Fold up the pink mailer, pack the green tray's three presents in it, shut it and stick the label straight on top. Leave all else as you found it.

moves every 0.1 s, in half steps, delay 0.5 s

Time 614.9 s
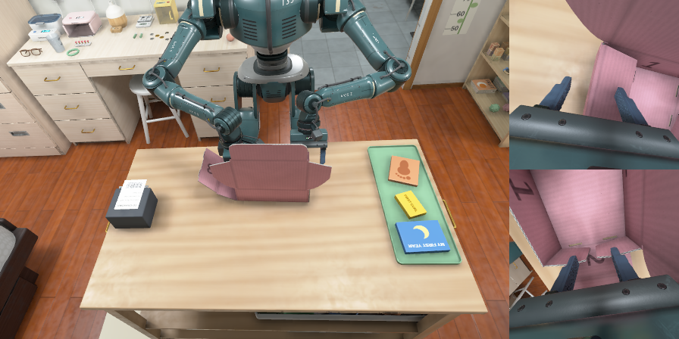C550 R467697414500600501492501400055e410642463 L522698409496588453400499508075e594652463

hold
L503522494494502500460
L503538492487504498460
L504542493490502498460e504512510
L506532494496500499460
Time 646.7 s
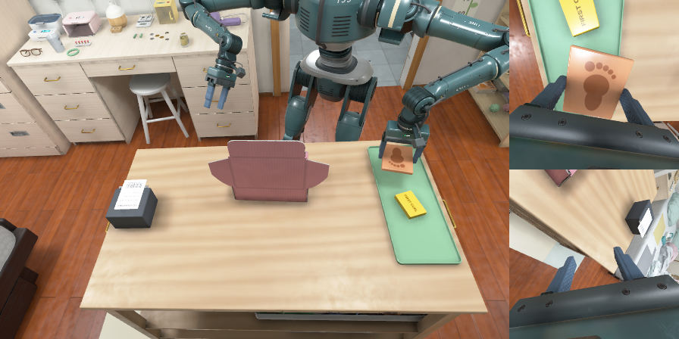C550 R447673466463577448455436438065e429625560 L590694414498600493404500527090e663624445

L370502504499496501500
L368504506e373514473
L368506506e370508484
L367504504500498503500e370504496
L367506504e370502507
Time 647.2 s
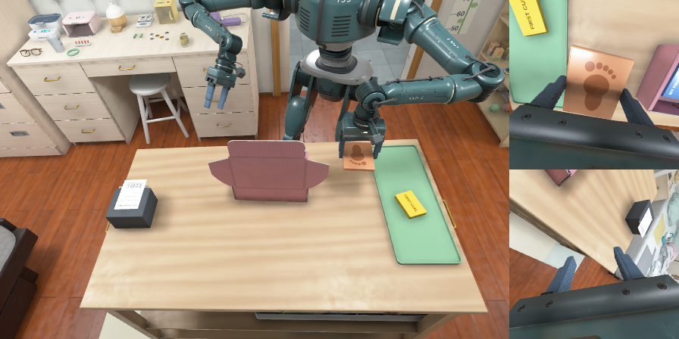C550 R447673466463577448455436438065e429625560 L556685411499600493401500514090e635635425

L373508504499498501500e377498517
L380514503e381496527
L398526499
L421536496
L458526497
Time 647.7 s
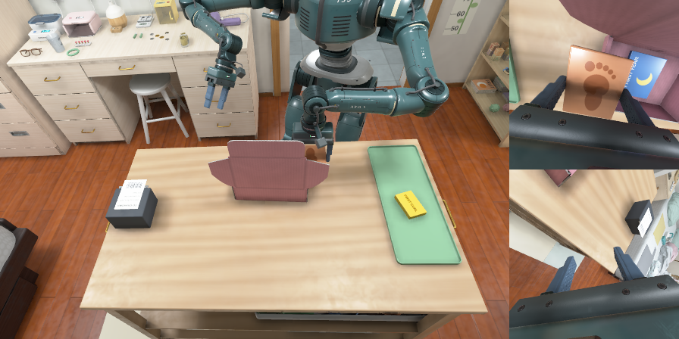C550 R447673466463577448455436438065e429625560 L521686413500600494401500511090e600639419

L486512497
L500502497
hold
L500504500
L497532500
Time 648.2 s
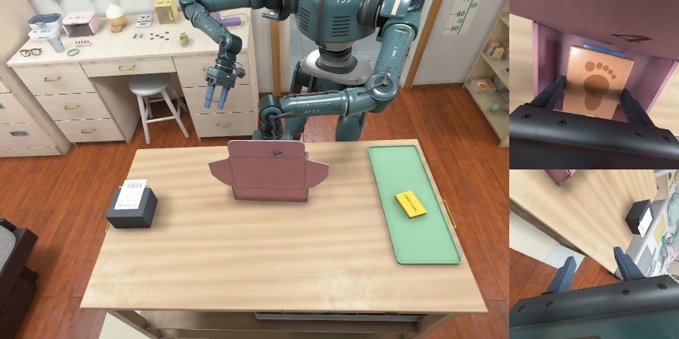C550 R447673466463577448455436438065e429625560 L494692413500600493401501510090e571639427

L497562500
L497570500
L500560500
L500548500500500500500
L500534500
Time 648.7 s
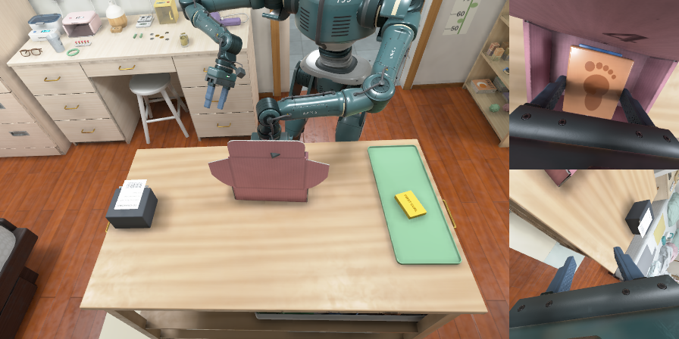C550 R447673466463577448455436438065e429625560 L493694413499600493401500510090e569640428

L500516500
L500510500
hold
hold
L500512500500500500512
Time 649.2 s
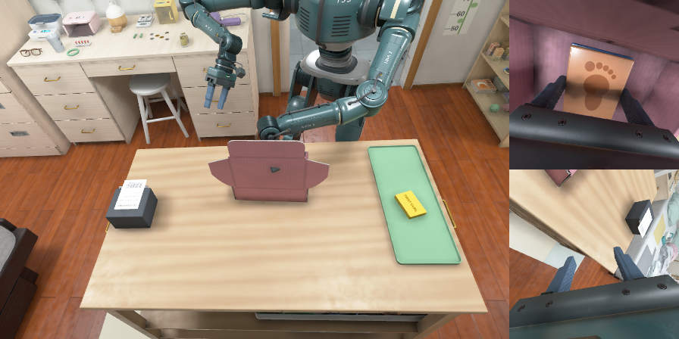C550 R447673466463577448455436438065e429625560 L493710413499600493401500510090e567647431

hold
hold
hold
L501474501
L501430501e507466482
L506404500e514454475
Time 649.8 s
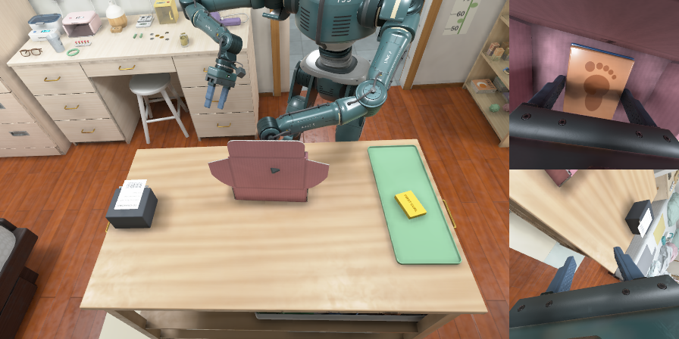C550 R447673467463577448455436438065e429625560 L493710413499600493401499510099e567648432

L517404503e522458473
L545428503
L583454502500498500500
L615478500500496500500
L629490500501496499500
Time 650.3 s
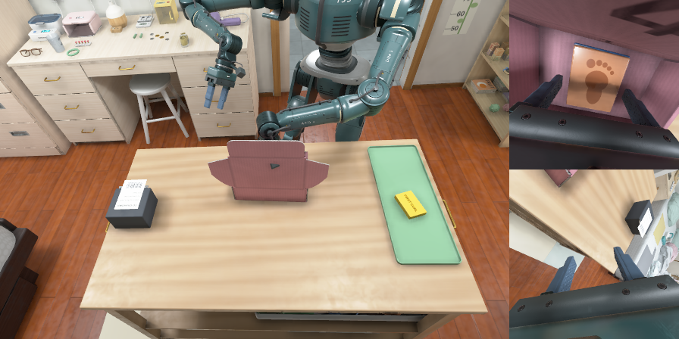C550 R447673466463577448455436438065e429625560 L493702413499600493401500510102e568645430

L636494502501496499500
L636494502501496499500e636492493
L636494502501496499500
L633494499501496499500
L630502484501492499500
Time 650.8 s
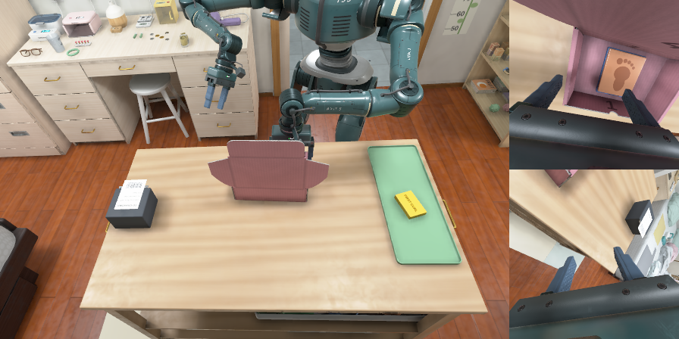C550 R447673466463577448455436438065e429625560 L513688413499600492400500509102e585640422

L623512463501488499500
L617524445501482499500
L610528435501480499500
L610530429500478500500
L610530426500478500500
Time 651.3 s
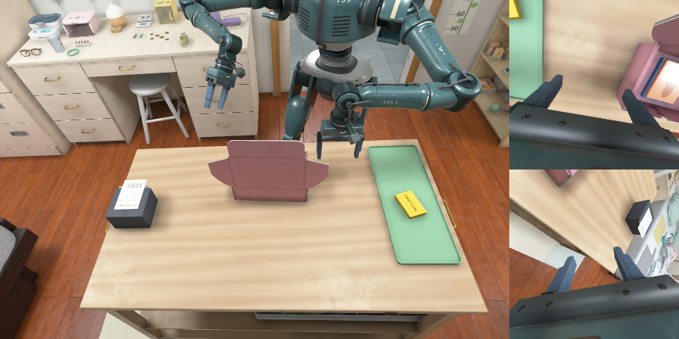C550 R447673466463577448455436438065e429625560 L552686412499600492400500504102e627638423

L608530425500478500500
L607530426499478499500
L585524444499484499500
L541512474
hold
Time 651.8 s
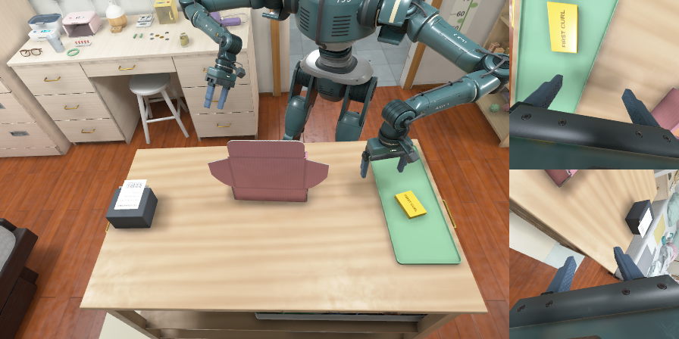C550 R447673466463577448455436438065e429625560 L579693397500600493401500488102e646634431

hold
hold
L500500500
L500504500500500500473
L499526496e490504493
